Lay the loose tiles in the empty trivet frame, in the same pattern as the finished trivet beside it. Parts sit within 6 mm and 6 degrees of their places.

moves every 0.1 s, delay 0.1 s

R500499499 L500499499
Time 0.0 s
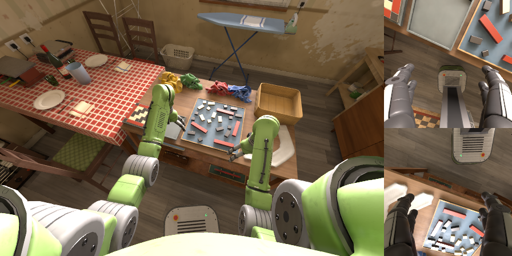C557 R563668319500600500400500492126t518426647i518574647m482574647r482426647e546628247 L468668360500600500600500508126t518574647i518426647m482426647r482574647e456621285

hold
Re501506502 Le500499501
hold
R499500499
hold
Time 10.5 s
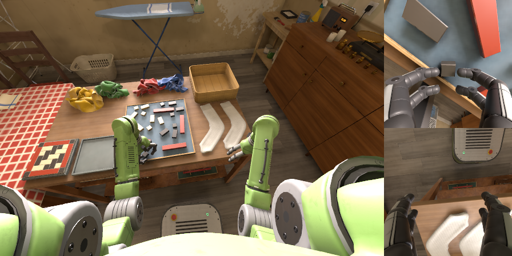C557 R563668319500600500400500492126t518426647i518574647m482574647r482426647e547629248 L439681323511599492559500580028t518522630i518478630m482478630r482522630e446633254

Li500505500m500505500r500495500
Lt500498500i500505500m500505500r500495500
Lt500502500i500499500m500505500r500495500
Li500499500m500505500r500495500
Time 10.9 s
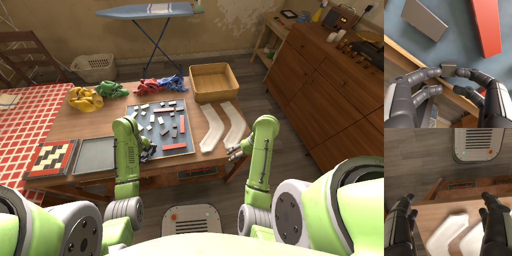C557 R563668319500600500400500492126t518426647i518574647m482574647r482426647e547629248 L439681323511599492560500580021t518519631i518482631m482484630r482516630e446633254

Lm500505500r500495500
Lm500505500r500495500
Lm500505500r500495500
Lm500505500r500495500
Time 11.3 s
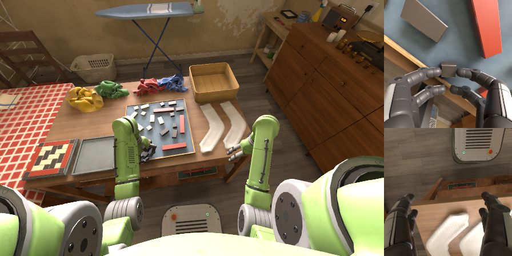C557 R563668319500600500400500492126t518426647i518574647m482574647r482426647e547629248 L439681323511599492560500580024t518521631i518481631m482489630r482511630e446633254

Lm500505500r500495500
Lt500497500i500501500m500501500r500499500
Lt500494499i500506498m500504498r500496498
Lt500495500i500502500m500503500r500497500
Li500501499m500502499r500498499
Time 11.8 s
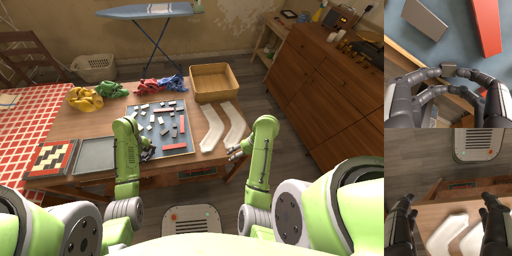C557 R563668319500600500400500492126t518426647i518574647m482574647r482426647e547629248 L439681323511599492560500580021t518519631i518482631m482493631r482507631e446633254

Lt500496498i500505498m500505497r500495497
L500500499t500496498i500506497
L500493499
L498486499t500496498i500507497m500506497r500494497
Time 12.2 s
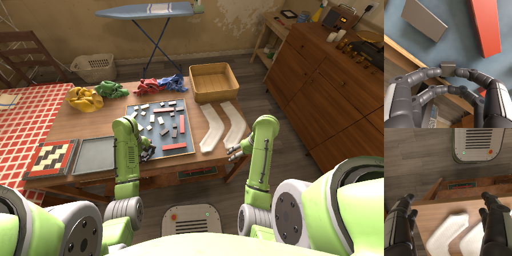C557 R563668319500600500400500492126t518426647i518574647m482574647r482426647e547629248 L439681323511599492560500580020t518517631i518481631m482494630r482506630e446633254

L493480501500497500500t500494497i500509496m500508496r500492496
L485478503500494500500t500493497i500510496
L473484505500491500500i500511495m500509495r500491495
L463492508500489500500t500492496i500512495m500510494r500490494
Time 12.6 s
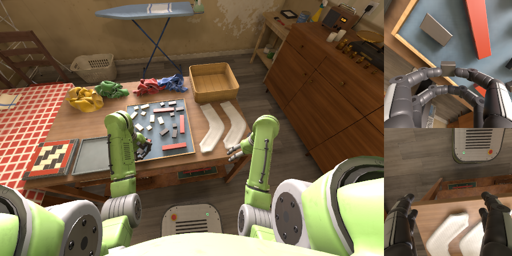C557 R563668319500600500400500492126t518426647i518574647m482574647r482426647e547629248 L434673324512599493555500584020t518517631i518482631m482494630r482506630e445629255

L456497510500488500500
L451499511500488501500
L449500511500488501500
L449499510500488501500
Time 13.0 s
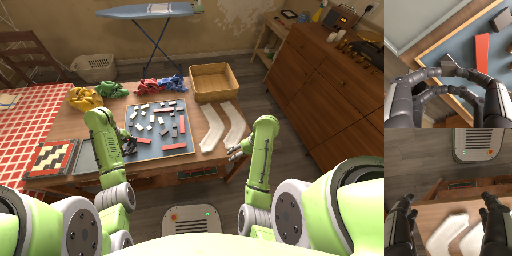C557 R563668319500600500400500492126t518426647i518574647m482574647r482426647e547629248 L415672329513599494539500592020t518517631i518482631m482494630r482506630e439627262

L450499510501488501500
L450499511501488501500
L450499511500488501500
L450498511500488501500
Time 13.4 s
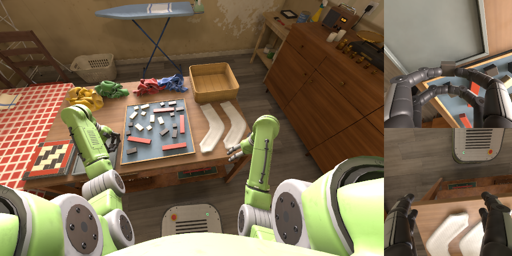C557 R563668319500600500400500492126t518426647i518574647m482574647r482426647e547629248 L393672334514599497522500598020t518517631i518482631m482494630r482506630e428625272

L450498511501488501500
Re500501501 L450499511501488501500e469479517
L450499511501488502500
L451498511501488502500
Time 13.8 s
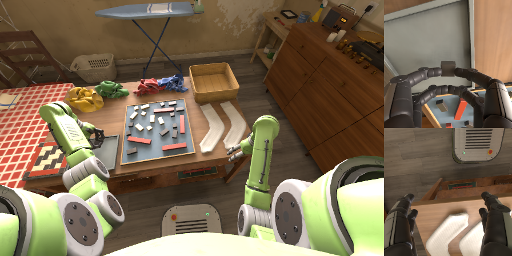C557 R563669319500600500400500492126t518426647i518574647m482574647r482426647e547630247 L372673338515599498504501600019t518517631i518482631m482494630r482506630e415619280

L458499510501488502500
L466500508501489501500
L477500505501491501500
L486499504501494502500
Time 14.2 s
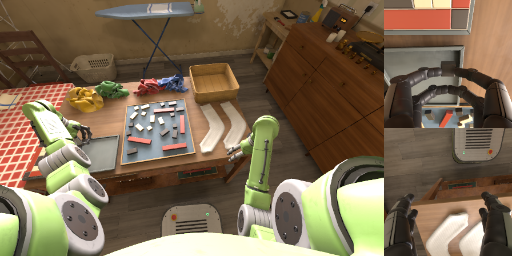C557 R563669319500600500400500492126t518426647i518574647m482574647r482426647e547630247 L355673342515599500488501599019t518517631i518482631m482494630r482506630e402609287

L495499502501497502500
L500499500501499501500
hold
hold
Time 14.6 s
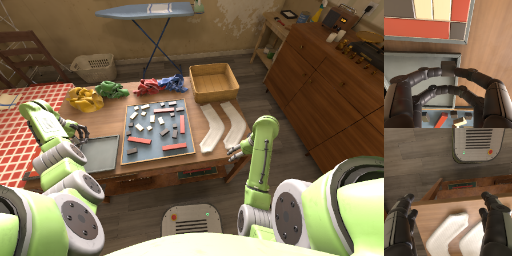C557 R563669319500600500400500492126t518426647i518574647m482574647r482426647e547630247 L352673343514599502484500599019t518517631i518482631m482494630r482506630e399607288

hold
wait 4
L502498499
hold
hold
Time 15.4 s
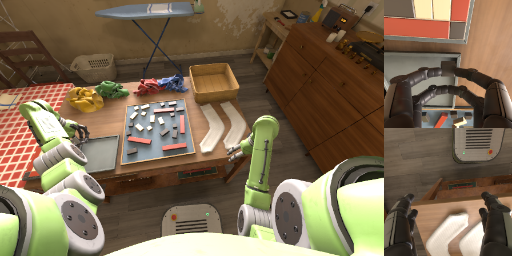C557 R563669319500600500400500492126t518426647i518574647m482574647r482426647e547630247 L352673343513599502484500599019t518517631i518482631m482494630r482506630e399607288

hold
L502499500501500498500
L502500501503500497500
L502501500
L501501499
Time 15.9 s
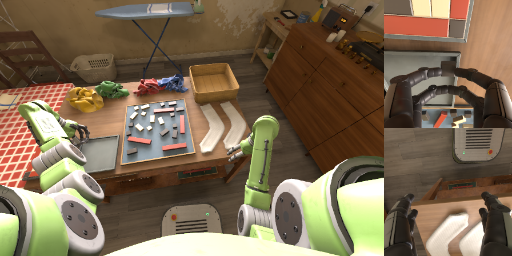C557 R563669319500600500400500492126t518426647i518574647m482574647r482426647e547630247 L353674343516599504484499599019t518517631i518482631m482494630r482506630e399607288

L501504499
L501507499
L502509499
L501508500
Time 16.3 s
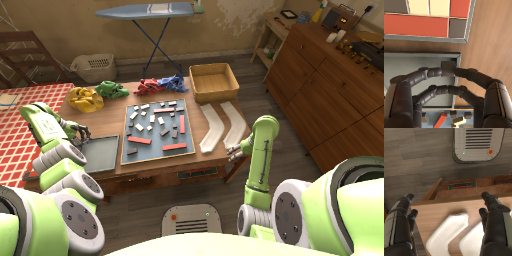C557 R563669319500600500400500492126t518426647i518574647m482574647r482426647e547630247 L353676343516599504484498599019t518517631i518482631m482494630r482506630e399607288

L498504501
L496501502500500500500t500494496i500509496m500508496r500492496
Lt500498499i500503499m500503499r500497499
L500499500t500501500i500499500m500499500r500501500e499502501
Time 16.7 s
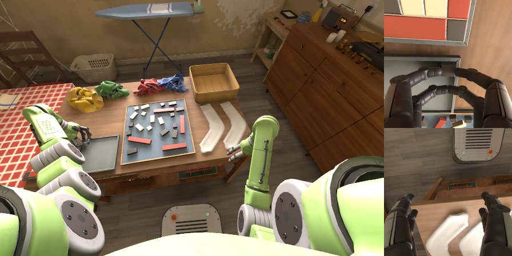C557 R563669319500600500400500492126t518426647i518574647m482574647r482426647e547630247 L352679344516599504484498599020t518517631i518482631m482494630r482506630e397606289

Lt500502500
Lt500503500i500498500m500498499r500502499
Lt500505500i500494500m500491500r500509500
Lt500507500i500491500m500485500r500515500
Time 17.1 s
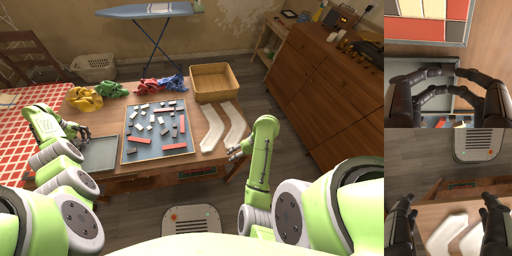C557 R563668319500600500400500492126t518426647i518574647m482574647r482426647e547630248 L352678344516599504484498599022t518519631i518481631m482493631r482507631e397605289

Lt500504500i500494499m500486500r500514500
L501499499t500500499i500498499
Li500502499
Li500503500
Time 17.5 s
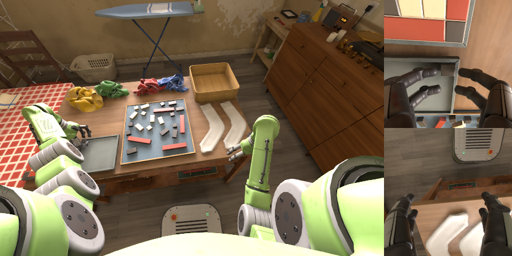C557 R563668319500600500400500492126t518426647i518574647m482574647r482426647e547630248 L352678344516599504484498599034t518524631i518474631m482478630r482522630e397605289

L501498499t500501500i500501500m500498500r500502500
L501493499t500502500m500498500r500502500
L503489499
L510489499
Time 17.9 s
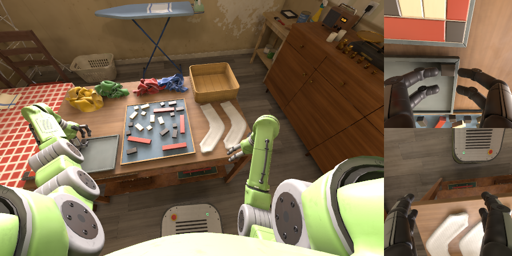C557 R563668319500600500400500492126t518426647i518574647m482574647r482426647e547630248 L352677344516599504484498599032t518524630i518476630m482476630r482524630e397605289

L519492498500500501500
L532495497
L543498496499500502500
L551500496
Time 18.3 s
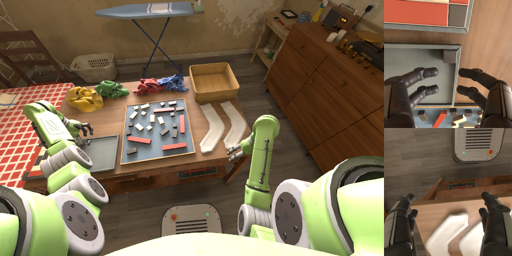C557 R563668319500600500400500492126t518426647i518574647m482574647r482426647e547630248 L359674344515599505484498599033t518525630i518475630m482475631r482525631e404612286

L556500495499500502500
L558500495
L559500496499500501500
L558500496498500501500
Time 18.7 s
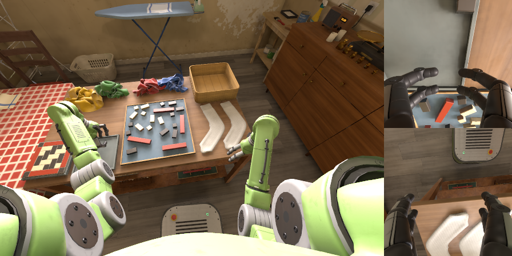C557 R563668319500600500400500492126t518426647i518574647m482574647r482426647e547630248 L381674343511599504484498599033t518525630i518475630m482475631r482525631e420623279

L558500496498500501500
L558500496499500501500
L559500496499500501500
L558500495499500501500
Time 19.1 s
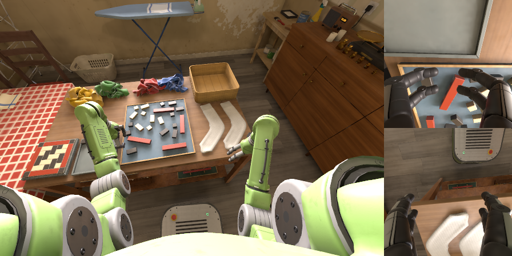C557 R563668319500600500400500492126t518426647i518574647m482574647r482426647e547630248 L406674341508600503483498599033t518525630i518475630m482475631r482525631e433629272

L558500496499500501500
L558501496499500501500
L558500496499500501500
L557500495499500501500
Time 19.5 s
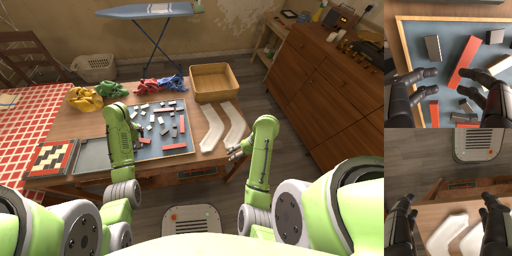C557 R563668319500600500400500492126t518426647i518574647m482574647r482426647e547630248 L430674340505600502483499599033t518525630i518475630m482475631r482525631e443632266

L557500495499500501500
L557500496500500501500
L555501496500500501500
L549505496499500501500
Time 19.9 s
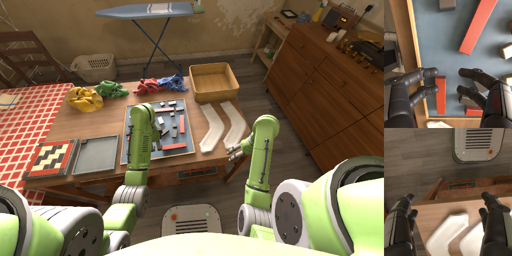C557 R563668319500600500400500492126t518426647i518574647m482574647r482426647e547630248 L455674338502600501483499599033t518525630i518475630m482475631r482525631e449633264

L540507497499500501500
L527508498
L516506498500500500500
L507503498
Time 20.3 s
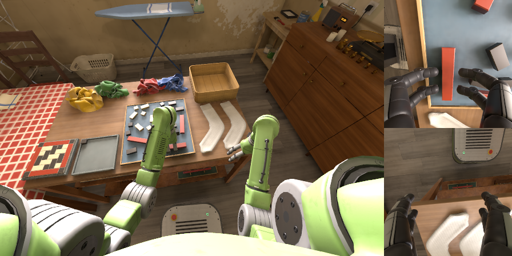C557 R563668319500600500400500492126t518426647i518574647m482574647r482426647e546630248 L472677337500600500483500599033t518525630i518475630m482475631r482525631e454634265

hold
hold
hold
hold
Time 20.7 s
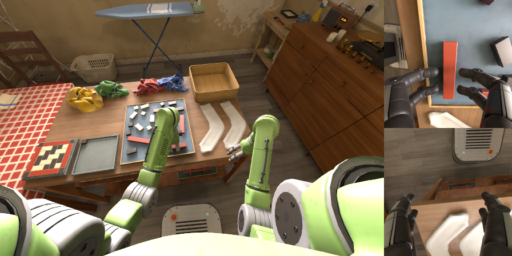C557 R563668319500600500400500492126t518426647i518574647m482574647r482426647e547630248 L474678337500600500483500599033t518525630i518475630m482475631r482525631e455635265

hold
hold
L498500500
hold
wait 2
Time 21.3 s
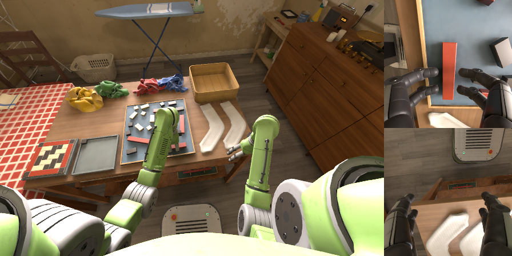C557 R563668319500600500400500492126t518426647i518574647m482574647r482426647e547630248 L473678337500600500483500599033t518525630i518475630m482475631r482525631e455635265

L499504500
L498508500t500498500i500502500m500502500r500498500
L498509500t500497499i500503499m500503499r500497499
L499507499t500497500i500502500m500502500r500498500
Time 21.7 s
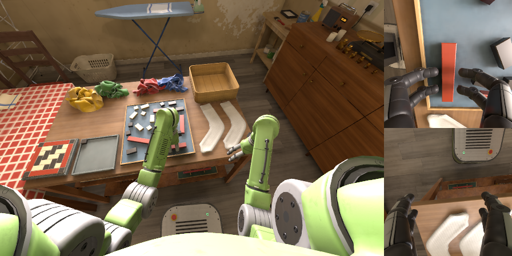C557 R563668319500600500400500492126t518426647i518574647m482574647r482426647e547630248 L473680338500600500483500599033t518525630i518476630m482475631r482525630e455635265

L499504499t500496500i500505500m500505500r500495500
L500502499t500497501
Lt500497500i500505500m500505500r500495500
Lt500497500i500505500m500505500r500495500
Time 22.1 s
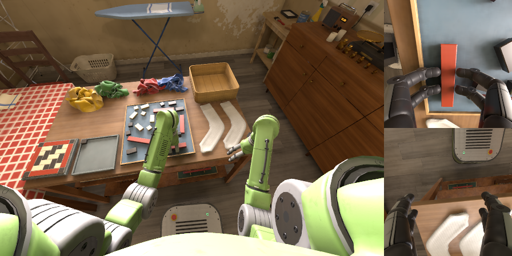C557 R563668319500600500400500492126t518426647i518574647m482574647r482426647e547630248 L473682337500600500483500599024t518520630i518480630m482480630r482520630e454636265

Lt500497500i500499500m500499500r500500501
Lt500501500i500502499m500502499r500498499
Lt500499498i500506497m500506497r500494497
L499493499
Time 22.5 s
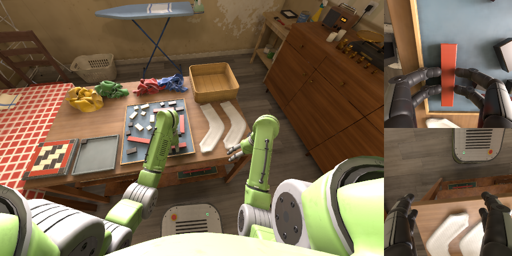C557 R563668319500600500400500492126t518426647i518574647m482574647r482426647e547630248 L473682338500600500483500599022t518519631i518481630m482481630r482518631e454636265

L498486499500499500500i500505498m500505498r500495498
L492480498500495500500t500498499i500505498m500505498r500494497
L483479497500490500500t500497499m500506498r500493497
L470484496500486500500i500506497m500507497r500492496
